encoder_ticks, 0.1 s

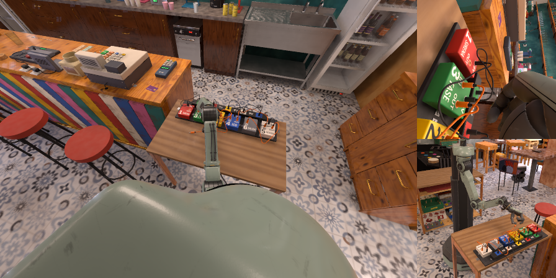R joints -41 19 104 1 -64 -60, 606 426 133, 73 -3 -68, 9 100 4, 13, tips 22 34 129, 23 80 131, 8 52 89, -13 49 80. Torso joints 625. Base. Head 38 57. Camera 86 43 772, 44 34 -84, 61 -79 0
1586,2264,3228,2064,1319,1365,13,22,34,129,23,80,131,8,52,89,-13,49,80,625,0,0,2048,2475,2692

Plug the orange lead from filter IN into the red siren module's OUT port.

1547,2289,3224,1963,1220,1564,13,22,33,129,23,80,131,8,52,89,-13,49,80,625,0,0,2048,2473,2692
